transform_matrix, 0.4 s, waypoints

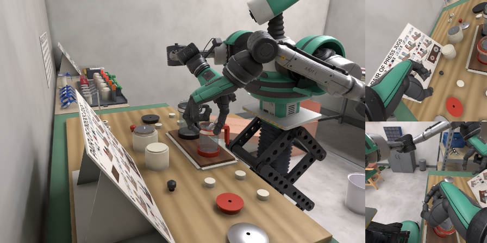R 310 126 215, -58 15 -80, 20 98 4, 0, tips 18 35 106, 19 51 108, 6 45 64, -10 42 57, -22 42 52. L 513 321 225, 0 0 -100, -76 65 0, 30, tips 15 -24 124, 24 -69 125, 6 -69 125, -10 -40 66, -21 -39 60. Base. Camera 799 831 466, -38 -85 -36, -92 40 1
right matrix: -0.789 0.201 -0.581 0.310 0.136 0.979 0.153 0.126 0.599 0.042 -0.799 0.215; gripper: 0.000; thumb: 0.018 0.035 0.106; index: 0.019 0.051 0.108; middle: 0.006 0.045 0.064; ring: -0.010 0.042 0.057; little: -0.022 0.042 0.052
left matrix: -0.646 -0.763 0.002 0.513 -0.763 0.646 -0.001 0.321 0.000 -0.002 -1.000 0.225; gripper: 0.030; thumb: 0.015 -0.024 0.124; index: 0.024 -0.069 0.125; middle: 0.006 -0.069 0.125; ring: -0.010 -0.040 0.066; little: -0.021 -0.039 0.060
base: 0.000 0.000 0.000

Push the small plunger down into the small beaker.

right matrix: -0.547 0.210 -0.810 0.346 0.110 0.978 0.179 0.122 0.830 0.009 -0.558 0.233; thumb: 0.018 0.039 0.104; index: 0.020 0.047 0.106; little: -0.021 0.041 0.052
left middle: 0.006 -0.070 0.126; ring: -0.010 -0.040 0.065
